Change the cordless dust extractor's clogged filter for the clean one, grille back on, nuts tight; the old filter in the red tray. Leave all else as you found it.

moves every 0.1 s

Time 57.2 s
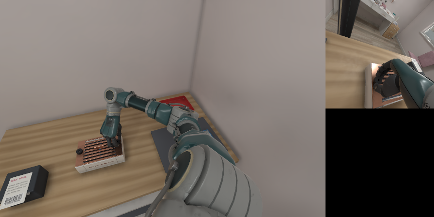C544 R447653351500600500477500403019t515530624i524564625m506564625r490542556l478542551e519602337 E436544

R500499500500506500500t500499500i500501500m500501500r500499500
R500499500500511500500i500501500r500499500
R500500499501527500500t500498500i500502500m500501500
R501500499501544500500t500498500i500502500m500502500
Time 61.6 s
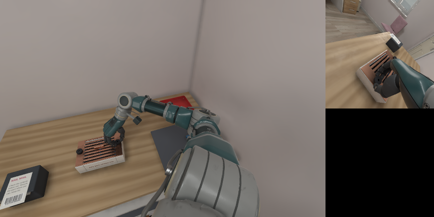C544 R446653351500600500426500433018t516530624i524564625m505562624r490541557l478541552e537603334 E436544

R500499499499445500500
R501499499500447500500
R501499499500463500500
hold
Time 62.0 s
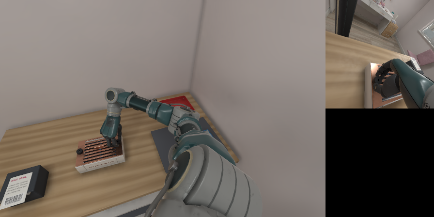C544 R447653351499600500477500403018t516530624i524564625m505562624r490542556l478542551e520602337 E436544

R501499499
Rt498511497i499492498r499501499
Rt498509498i499494499m501496499
R500499499500501500500t500503499i500498499m500498499r500501500
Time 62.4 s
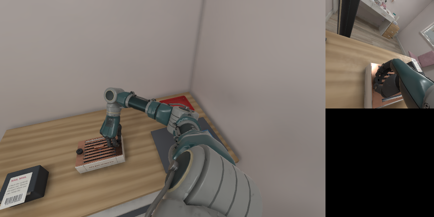C544 R447653351500600500478500403019t515530624i524564625m506563625r490543556l478542551e519602337 E436544

R500499500500502500500t501500500i500501500m499500500r501499500
R501499500500505500500t501499500i500501500m499501500
R501499500500510500500t500498500i499502500m500502500
R501499499500525500500t500497500i499502500m500502500
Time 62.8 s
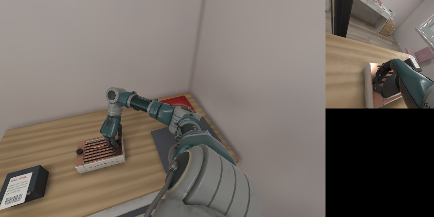C544 R447653351500600500467500406023t516528624i524567626m505565625r491542556l478542551e521602337 E436544

R501499499501542500500t500495500i500504500m500505500r500500501l500500501
R502499499501552500500i500504500m501506500r500498503l500498504
R502499498501555500500t500497500r499499506l500499503
R500499498501555501500t499498500r499499504l501498505e544498487
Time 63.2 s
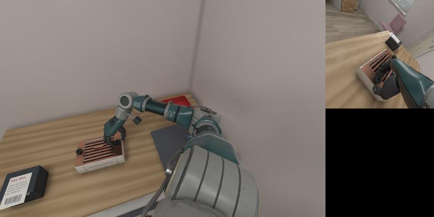C544 R447653351501600500413501450032t516524624i524571626m506571625r490540560l478540554e538602334 E436544

R499499497501553501500l500500503e535506483
R500500498500552501500r500501504l500500503e524520474
R500500498500553501500l500500502e513530470
R500500498501554500500
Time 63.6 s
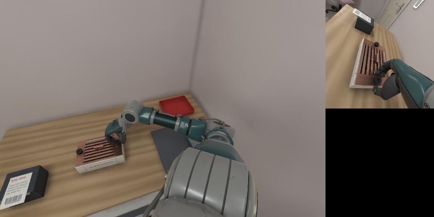C544 R447653351500600499402500522033t515523624i524571626m506571625r490541564l478540558e548608325 E436544

R500499498501555500500r500500502e489541465
R500499498501555500500r500499501l501500501
R500499497501556500500r500499501
R499499497501556499500
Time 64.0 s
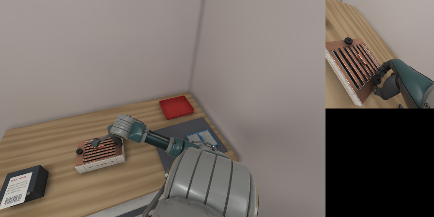C544 R447653351499600500445500583033t515523624i524571626m506571625r490540566l479540559e541624311 E436544

R499499497500555499500l500499501
R499500497500555499500
R499499497500555499500
R498499496500540499500
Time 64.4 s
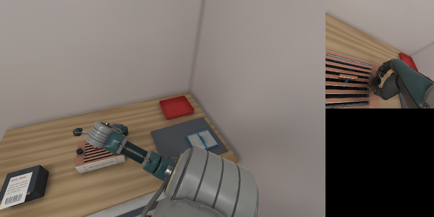C544 R447653351499600500509500600034t515523624i524571626m506571625r490540566l479539560e519634300 E436544

R499499497500519499500
hold
R501499498
Ri500498500
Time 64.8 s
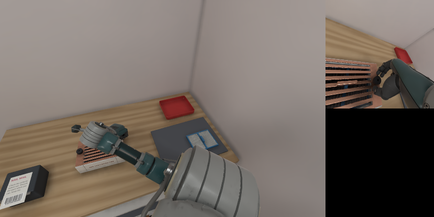C544 R447652351499600500526500597034t515523624i524571626m506571625r490540566l479539560e513635299 E436544

R499500498500499499500t500504500i500495500m500496500
R500500499500498499500i500495500
R501500500500497500500i500494500m500496500
Rt500503500i500494500m500496500
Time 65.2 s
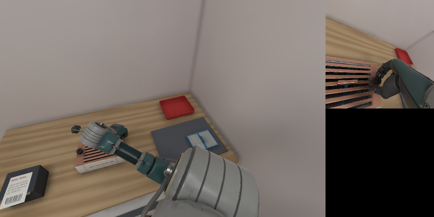C544 R447653351500600500523500597025t515526624i524565626m506567625r490540566l479539560e513635299 E436544

R500500499500498500500t500503501i500494500m500496501
R500499499500498500500i500500499m500496500
R500499499500496500500t500501500m500495500
R500500499500492500500t500503499i499495499m500498499
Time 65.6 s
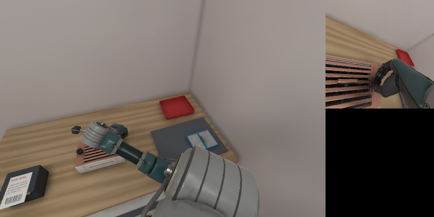C544 R447653351500600500519500598022t515528625i524565625m506563626r490540566l479539560e514635299 E436544

R501500499500478500500t501508498i499492499m500497499r500500499l500501498e526495510
R501500499500461500500t501511497i499491499m500496498r500500497l501500497
R501501500500449500500t501511497i499493498m500495498l501501497
R501501500500445500500t500512497m500495498r500500497l501501497
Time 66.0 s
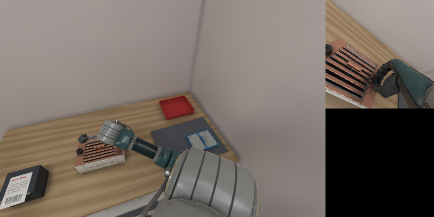C544 R447653351501600500464500593019t516529624i524562626m506562625r490540563l479539557e529631305 E436544

R500501500499445501500t500514496i498493498m500495498r500500497e552467531
R500501500499445501500t500515496i498492498m500495498l500500498
R501501500499445500500r500500497l500500498
R501502500500445500500l500500498
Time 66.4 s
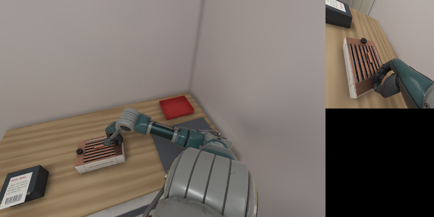C544 R446653351501600500414501550018t516529624i524562626m506562625r490540561l479540555e546616319 E436544

R501502500499446500500r500501497l500501498e509458535
R501501500499448500500
R500501500499447500500e482482522
R500502500499446500500t499514496i499491497r500501498l500501498
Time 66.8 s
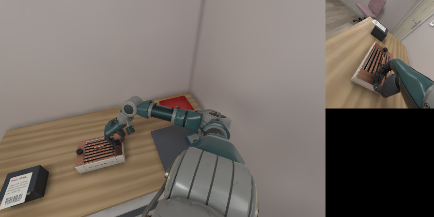C544 R446653351501600500405501470018t516529624i524562626m506562625r490541558l479541553e545603331 E436544

R500501499499445500500
R501501499499445500500
R501501499499445500500r499501499
R501501499499445500500
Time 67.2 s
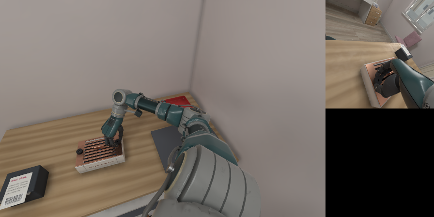C544 R446653351500600500443500418018t514530624i525562626m506563625r490542556l478542551e529603336 E436544

R500500499499458500500
R500500499500478499500
hold
hold
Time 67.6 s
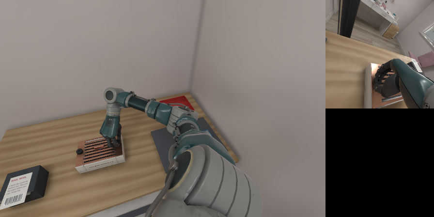C544 R447653351500600500478500402018t514530624i525562626m506563625r490542556l478542551e519602338 E436544

Rt502513496r500501500
R500498500
R500496500
R500496499
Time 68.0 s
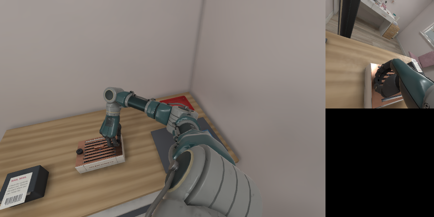C544 R447653351500600500478500402018t514530624i525562626m506563625r490543556l478542551e518602338 E436544

R500496499
R501497499
hold
hold
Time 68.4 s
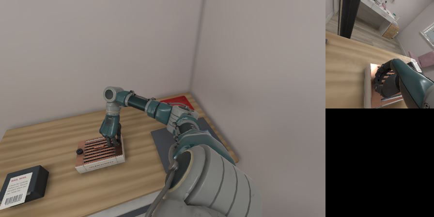C544 R447652351500600500478500402018t514530624i525562626m506563625r490543556l478542551e519602338 E436544

Rt503513497i497491497
R500497499500501500500
R498489501500505500500
R493481505500510501500
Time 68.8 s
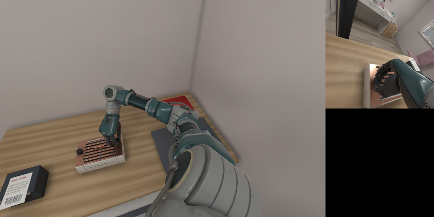C544 R446649351500600500474500403019t515529624i524562626m506563625r490543556l478542551e519601338 E436544

R481484515500518501500
R469494525500525500500
R461503531500530500500
R459507533501532500500
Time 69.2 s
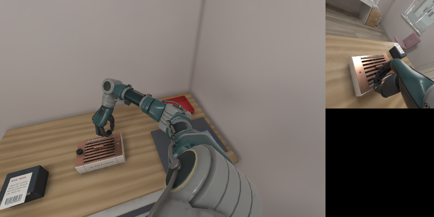C544 R435647360500600499447499415018t516529624i523562625m506563625r490543556l478542551e512601338 E436544

R460512533501533500500
R463518531501532500500
R470527524501530500500
R478533517501527500500
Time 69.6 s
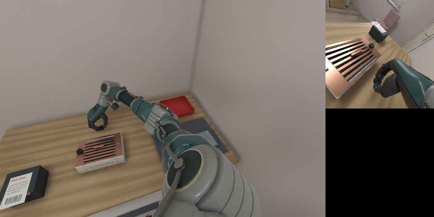C544 R419656374500600499413500451018t516529624i523562625m506563625r490543556l478542551e500601336 E436544

R489534508501523500500t500514496i499491497m500495499
R496531503502519500500
R501525499502513500500
R501518498501508501500
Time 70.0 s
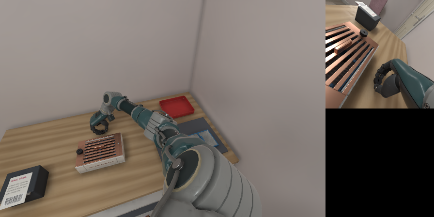C544 R417668376500600500404500473018t514529624i524561625m506563626r490543556l478542551e499606333 E436544

R500510498
hold
hold
hold
R501500498
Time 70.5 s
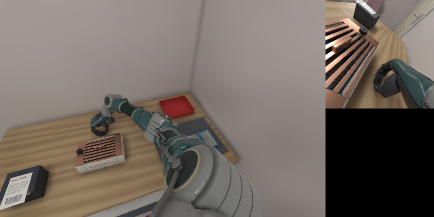C544 R417670376500600500403500474018t514529624i524561625m506563626r490543556l478542551e499607332 E436544

R501502498
R501504499
R501499498t503514496m500495498
hold
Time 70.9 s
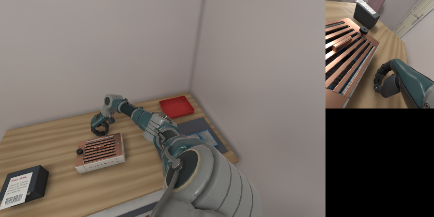C544 R417670376499600500403499474018t514529624i524561625m506563625r490543556l478542551e499607332 E436544

R501499499
hold
hold
hold
Rt502512497i498492498m500496499
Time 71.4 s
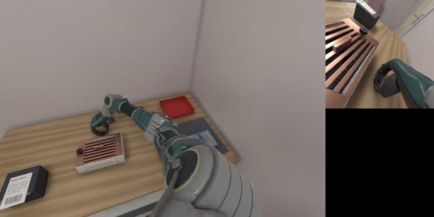C544 R417670376500600500403500474018t515529624i524561625m506563625r490543556l478542551e499607332 E436544

R501498498t501505499i499497499m500498499
Rt500499500i500501500m500501500
R500498499t500499500
R500498499t500498500i500502500m500502500
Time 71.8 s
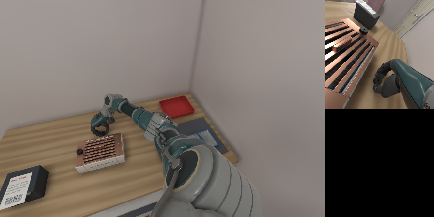C544 R417670376500600500403500474021t515527624i524563626m506564626r490543556l478542551e500607332 E436544

R500497498t500498500i500502500m500502500
R501496498t500496500i500505500m500505500
R501493499500502500500t500491500i500511500m500510500r500500503l500499501
R501483499500510499500i500511500m500510500r500499504l501498505
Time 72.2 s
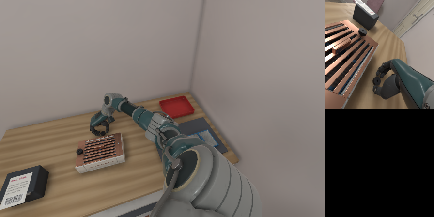C544 R417668376500600500403500476035t515521625i524571626m506571626r490543557l478541551e500607332 E436544

R501472499501520499500r500498507l500498504
R501464497501530500500i499503500l501499506
R500463495501537501500r500500503l500499504
R496466487500540501500r500500502l501499504
